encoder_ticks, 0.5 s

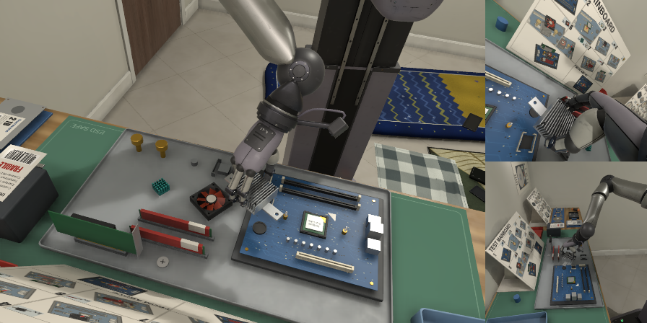R joints 119 68 32 120 43 66 -68, 450 -302 894, -1 1 -100, 73 -69 -1, 53, tips 13 7 105, 20 72 105, 5 72 105, -8 36 47. Torso joints 818. Base. Camera 832 -347 1361, -69 4 -73, 0 100 6
3404,2817,2412,3416,2540,2798,1272,53,13,7,105,20,72,105,5,72,105,-8,36,47,818,0,0,2048

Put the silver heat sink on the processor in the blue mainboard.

3344,2685,2450,3427,2490,2687,1233,38,14,24,103,20,64,105,5,63,103,-8,35,47,818,0,0,2048
